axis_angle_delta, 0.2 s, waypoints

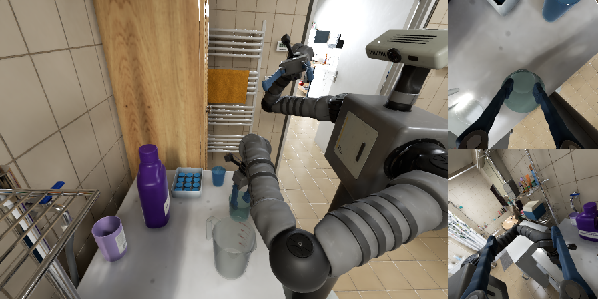R 342 -54 499, 35 91 -21, 84 -41 -37, 124. L 446 38 69, 9 -10 -99, -75 -66 0, 46. Camera 499 613 627, 3 -86 -50, -100 -6 5

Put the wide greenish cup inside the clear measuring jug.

left position: 0.0 0.0 3.0; rotation: -0.66 -0.75 -0.09 0.9; gripper: 5.1
